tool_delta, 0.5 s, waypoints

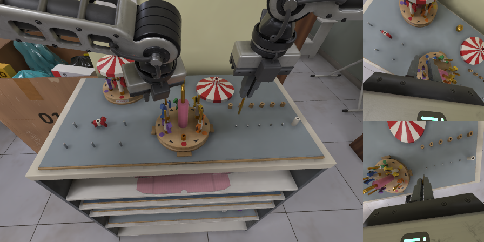R 155 269 336, -1 98 18, 100 0 5, 4. L -70 280 339, -19 87 46, 93 0 38, 23. Base. Head -2 48. Camera 431, 0 74 67, 100 0 0

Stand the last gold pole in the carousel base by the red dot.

R462409485500500500496 L539426528455496585503 B500500500 E499500
